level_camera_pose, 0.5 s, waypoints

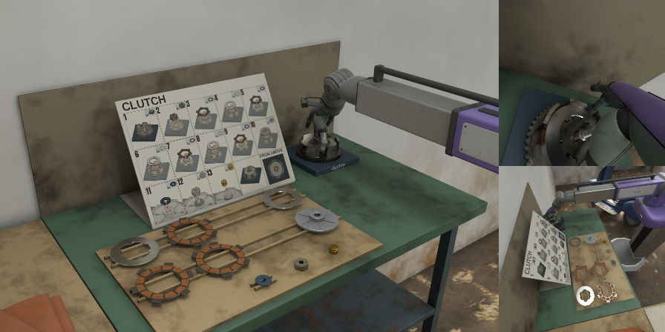R 201 598 1399, -2 100 -1, -14 1 99, 93, tips 15 -14 120, 24 130 103, 5 95 124, -15 125 109, -32 110 93. Base. Camera 656, 0 44 90, 100 -1 0
R550650600498600499486501599093t500500500i500500500m500500500r500500500l500500500 B500500500

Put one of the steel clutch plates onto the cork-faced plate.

R550651599498600504486496599093t500508502m500488500
